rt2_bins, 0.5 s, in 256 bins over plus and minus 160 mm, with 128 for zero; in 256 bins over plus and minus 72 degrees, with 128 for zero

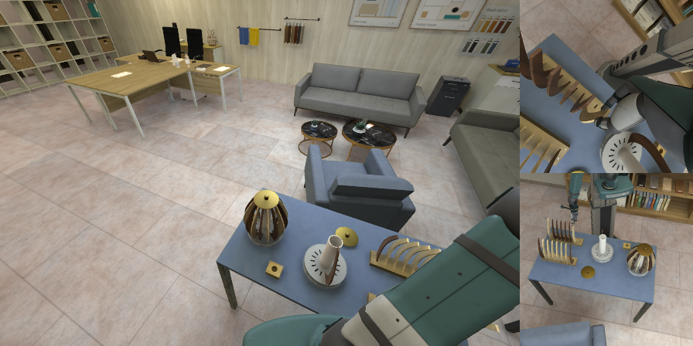R 235 -372 1050, 53 -28 -80, -70 38 -60, 6, tips 16 31 124, 15 61 125, 7 44 68. Base. Camera 24 167 1820, 75 -4 -66, -6 -100 0

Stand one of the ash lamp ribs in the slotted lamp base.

0 126 135 170 128 128 134 255 128 128 128 128 128 128 128 128 125 128 128 128
